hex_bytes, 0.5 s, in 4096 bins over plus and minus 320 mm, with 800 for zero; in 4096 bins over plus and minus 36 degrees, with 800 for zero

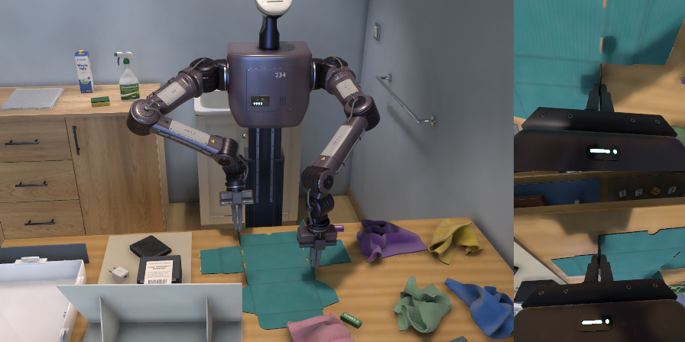R -55 1015 1482, 7 87 -49, 99 0 13, 4. L 185 1014 1293, 0 100 0, 99 0 14, 3. Base. Camera 1067, 0 48 88, 100 -1 0

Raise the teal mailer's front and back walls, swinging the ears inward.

7FA8007FF80B8367F6FD78068027FF7F07BD7FFFD6800800800
